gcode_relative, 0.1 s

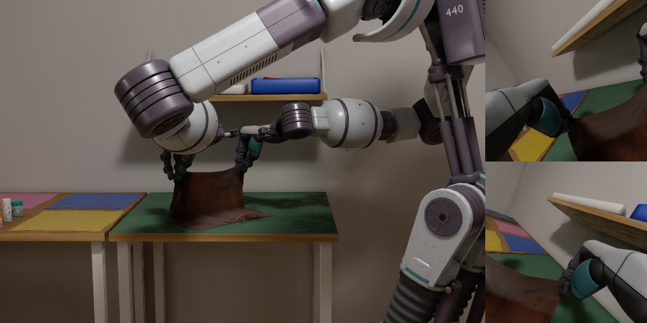R 659 -72 898, 47 1 -88, 87 -20 46, 0, tips 20 47 154, 30 62 155, 6 60 154. L 686 159 900, 44 -17 -88, -88 10 -46, 0, tips 20 -48 154, 30 -62 155, 6 -59 154. Base. Camera -784 1398 1202, 69 -71 -14, -72 -70 -1

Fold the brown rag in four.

T1 G91 G1 X-6.1 Y0.1 Z-6.1 A-0.1 B-0.7 C-0.2 S0.0
T2 G91 G1 X-5.5 Y0.3 Z-6.6 A-0.1 B-0.6 C0.2 S0.0
